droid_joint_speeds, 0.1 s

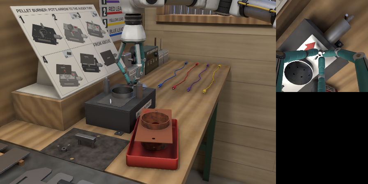R joints 109 35 -95 101 101 -91 -136, 615 -121 962, 0 0 -100, -94 -35 0, 8, tips 0 -16 198, 6 3 196, -8 3 197. Torso joints 280. Base. Camera 168 625 1236, 47 -81 -34, -87 -50 0

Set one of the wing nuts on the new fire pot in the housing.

[-0.05, 0.02, 0.01, 0.06, -0.05, 0.02, 0.03, 1.00, 0.000, 0.018, -0.008, 0.000, 0.000, 0.000, 0.000, 0.000, 0.000, -0.007, 0.000, 0.000, 0.00]
